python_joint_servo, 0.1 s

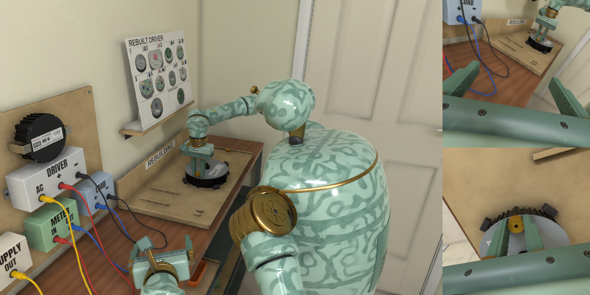R joints 121 33 -107 98 -107 97 -69, 539 -154 79, 0 -1 -100, 98 19 0, 23. L joints -40 34 60 144 -69 66 -71, 329 301 147, 63 -75 -19, -75 -65 10, 110. Torso joints 203. Base. Camera -96 767 677, 46 -79 -40, -86 -51 3
right.servo_j([2.108, 0.584, -1.865, 1.713, -1.873, 1.694, -1.200])
right.gripper.move(0.023)
left.servo_j([-0.695, 0.590, 1.055, 2.508, -1.206, 1.151, -1.240])
left.gripper.move(0.110)
torso.move(0.203)
base.move(0.000, 0.000, 0.000)

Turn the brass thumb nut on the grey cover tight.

right.servo_j([2.079, 0.596, -1.824, 1.720, -1.913, 1.720, -0.715])
right.gripper.move(0.012)
left.servo_j([-0.695, 0.589, 1.055, 2.508, -1.206, 1.152, -1.241])
